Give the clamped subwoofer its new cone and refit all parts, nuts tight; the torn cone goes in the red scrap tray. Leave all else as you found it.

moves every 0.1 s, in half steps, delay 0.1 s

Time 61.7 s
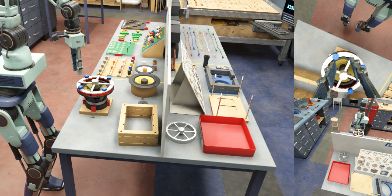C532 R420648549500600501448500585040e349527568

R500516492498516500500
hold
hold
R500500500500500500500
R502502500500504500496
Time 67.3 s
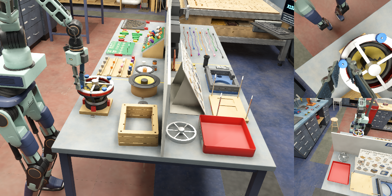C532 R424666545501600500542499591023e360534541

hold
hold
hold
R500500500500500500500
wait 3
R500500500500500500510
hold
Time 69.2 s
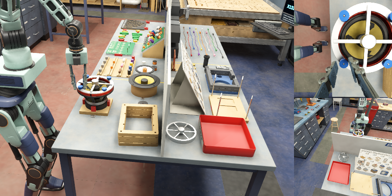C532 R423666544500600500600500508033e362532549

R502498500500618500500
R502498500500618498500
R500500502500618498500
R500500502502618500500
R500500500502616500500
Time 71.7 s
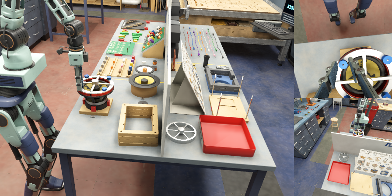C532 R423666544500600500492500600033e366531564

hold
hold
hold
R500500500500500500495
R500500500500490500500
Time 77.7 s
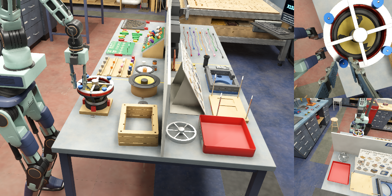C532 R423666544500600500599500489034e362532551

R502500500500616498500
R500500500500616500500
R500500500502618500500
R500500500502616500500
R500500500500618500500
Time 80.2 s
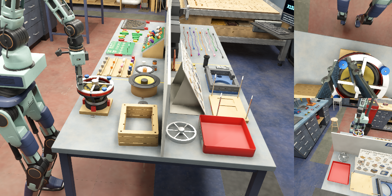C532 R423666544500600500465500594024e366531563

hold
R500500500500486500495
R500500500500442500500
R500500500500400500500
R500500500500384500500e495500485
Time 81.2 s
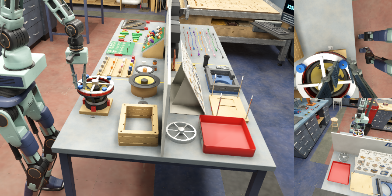C532 R423666544500600499402500481023e365531560

R496502501500384500500
R496502501500384500500
R496502499500382502500
R496502499498380502500e498502482
R496502499498382502500
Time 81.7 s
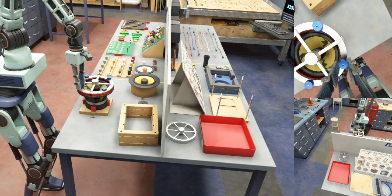C532 R424666544500600500474500404023e364531558

R496502499498382502500
R493502497498382502500
R493502497498382502500
R495502497498384502500
R495502495498382502500
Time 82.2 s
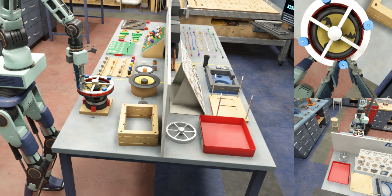C532 R424666545500600500575500433023e363531554

R495502495498382502500e493504477
R495502495498382502500
R495502495498382502500
R495502495498384502500
R495504495500382502500
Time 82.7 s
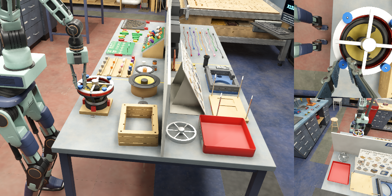C532 R423666545500600500592500538023e361532549

R495504495500384502500
R495504495498384502500e494510460
R495504495498398502500
R495504495500442502500e497510466
R495504495500482502500
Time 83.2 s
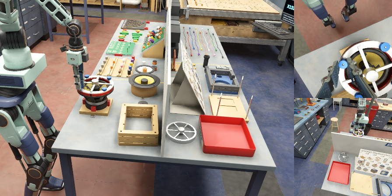C532 R423665545501600500522500597023e359534541

hold
hold
R500500500500500500500
hold
hold
hold
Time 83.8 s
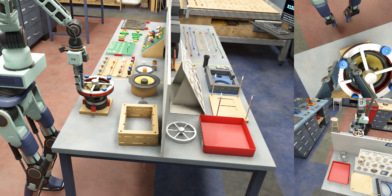C532 R423665545501600500513499599023e359535539

R500500498500502500510
hold
R500500498500500500500
hold
R500500502500508500500
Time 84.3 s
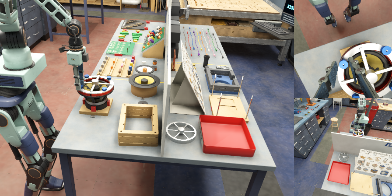C532 R423665545501600500514499599034e359534539

R498502500498550500500
R497504497498594500500
R498502498500614500500
R500500500502618498500
R502498500500618498500
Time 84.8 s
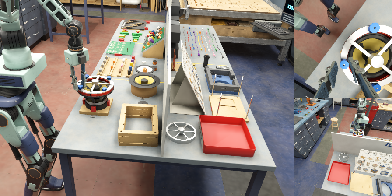C532 R423666544500600500574500567034e361533544

R500498500500616500500
R502500500500616500500
R500500500500618500500
R500500502500618498500
R500500502500616498500
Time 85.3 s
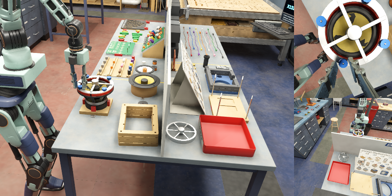C532 R423666544500600500593500463034e362532551

R500500500500618500500
R500498498502616500500
R500498500502616500500
R500500502500618500500
R500500502500618500500
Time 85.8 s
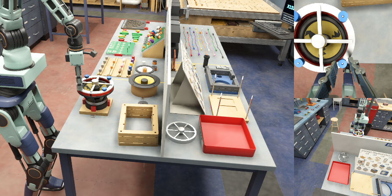C532 R423666544500600500520500402034e363531556

R500500500500616500500
R500500500500616500500
R502500500500618500500
R500500500502618498500
R500500500502618498500
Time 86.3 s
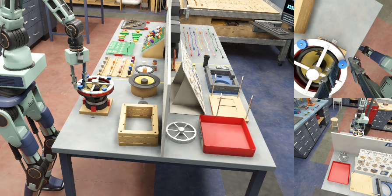C532 R423666544500600500415500448034e365531559

R500500500500618500500
R502500500500616500500
R500500500502616500500
R498500500502616500500
R500500502500618500500
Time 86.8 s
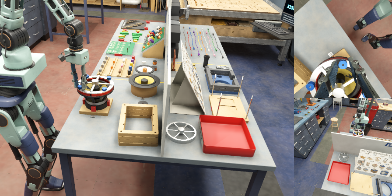C532 R423666544500600500415500552034e365531561

R500500502500610500500
R500500500500568500500
R500500498500524500500
hold
hold
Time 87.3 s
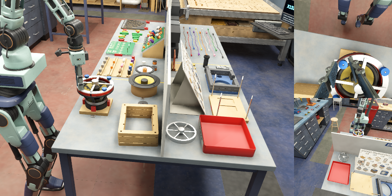C532 R423666544500600500463500593034e365531563

R500500502500500500486
hold
R500500500
hold
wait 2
R500500500500492500495
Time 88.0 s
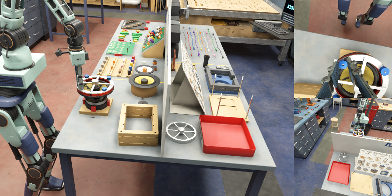C532 R423666544500600500463500593024e366531563

R500500500500450500500
R500500500500406500500
R498500500500386500500e495500485
R498500500498384500500
R498500500498382500500
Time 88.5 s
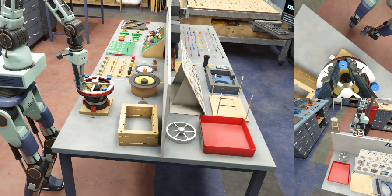C532 R423666544500600500418500557023e365531561

R498500500500384500500
R498500498500384500500
R498500498498382500500
R496500499498382500500
R496500499498382502500
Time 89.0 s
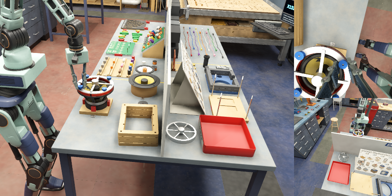C532 R423666544500600500412500452023e364531559

R496500499498382502500
R496500499498384502500e496502482
R496500499498382502500
R495500497498384502500
R495500497498384502500
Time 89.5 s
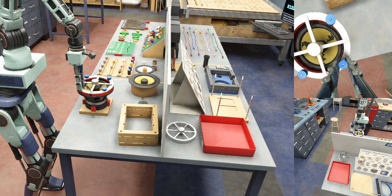C532 R423666545500600500504500400023e363531556

R495500497498382502500
R495500497498382502500
R495502497498382502500
R495502495498382500500
R495502495498382500500e493504477
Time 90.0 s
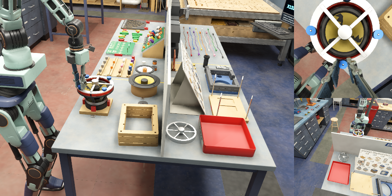C532 R423666545500600500591500458023e363531553

R495502495498384502500
R495502495498382502500
R495502495498382502500
R495502495498382502500
R495502495498382502500
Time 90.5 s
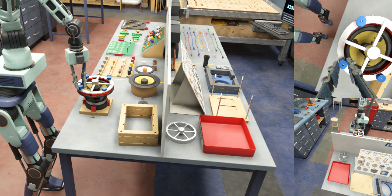C532 R423665545501600500584499554023e361532547

R495504495499392504500e492514453
R495504495498434502500
R495504495500476502500
hold
hold
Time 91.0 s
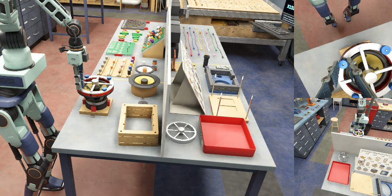C532 R424665545501600500515500599023e359535539

R500500498500500500500
hold
hold
hold
R500500500500500500500
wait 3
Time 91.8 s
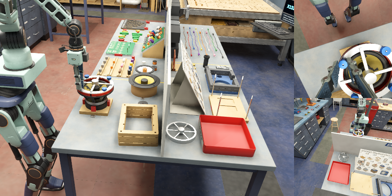C532 R424665545501600500513499599023e359535539

R500500500500500500510
hold
hold
hold
hold
R498500498498530500500
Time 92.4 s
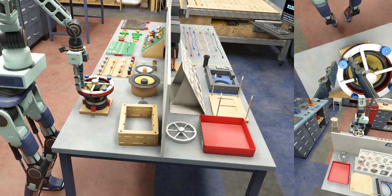C532 R424665545501600500512499599034e359535539

R495502497498574500500
R498502498500598500500
R500502498502604500500
R502500500500604498500
R500498500500604500500
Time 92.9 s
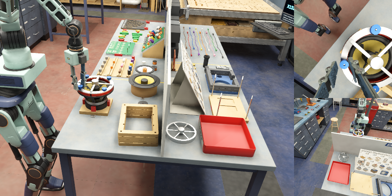C532 R423666544500600500570500571034e361533545

R500498502500604500500
R500500500500604500500
R500500500500604500500
R500500500500604498500
R500500500500604498500
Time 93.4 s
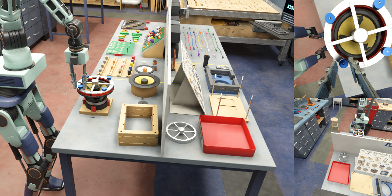C532 R423666544500600500598500481034e362532551

R500500500500604500500
R502498500500602500500
R502498500500602500500
R500500502500604500500
R500500500500604500500
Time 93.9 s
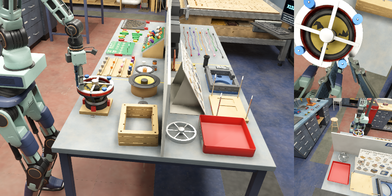C532 R423666544500600500539500408034e363531555

R500500500502576498500
R500500500500534500500
R498500500500508500500
hold
R500500500500498500486
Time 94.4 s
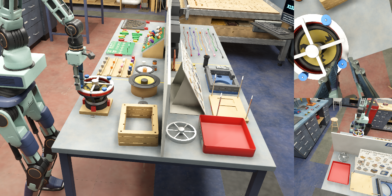C532 R423666544500600500485500401034e363531557

R500500500
hold
hold
hold
R500500498500472500495
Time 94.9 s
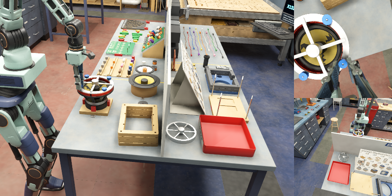C532 R423666545500600500486500401024e363531557

R500500498500426500500
R500500498498396500500
R498500498498390500500e494502483
R498500498500388502500
R498500498500388502500
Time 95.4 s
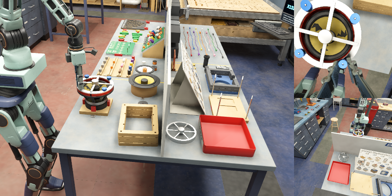C532 R423666545500600500551500414023e363531554

R498500498498388500500
R498500498498388500500
R496500499498388502500
R496500499500388502500
R496500499500390502500
